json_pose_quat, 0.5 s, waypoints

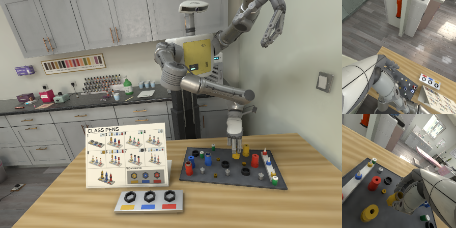R 627 -169 77, 0 -1 -100, 64 -77 1, 22, tips 15 29 134, 26 66 135, 7 68 135, -11 44 64. L 693 -203 585, -43 -54 -73, -79 -17 59, 104, tips 9 10 133, 25 -112 135, 6 -113 135, -11 -113 131. Base. Camera 1109 -708 593, -83 38 -40, 46 88 -12
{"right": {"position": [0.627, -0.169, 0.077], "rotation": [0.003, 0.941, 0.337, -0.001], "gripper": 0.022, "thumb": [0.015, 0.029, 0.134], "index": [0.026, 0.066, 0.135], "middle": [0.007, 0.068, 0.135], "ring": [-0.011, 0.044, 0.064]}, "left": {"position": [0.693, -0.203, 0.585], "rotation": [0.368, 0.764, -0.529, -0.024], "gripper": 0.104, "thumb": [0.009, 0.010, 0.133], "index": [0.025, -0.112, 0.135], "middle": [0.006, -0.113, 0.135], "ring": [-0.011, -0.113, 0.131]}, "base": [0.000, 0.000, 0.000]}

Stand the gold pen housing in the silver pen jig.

{"right": {"position": [0.624, -0.274, 0.103], "rotation": [0.002, 0.957, 0.291, -0.002], "gripper": 0.007, "thumb": [0.016, 0.045, 0.129], "index": [0.025, 0.058, 0.132], "middle": [0.006, 0.061, 0.132], "ring": [-0.011, 0.047, 0.060]}, "left": {"position": [0.693, -0.204, 0.585]}, "base": [0.000, 0.000, 0.001]}
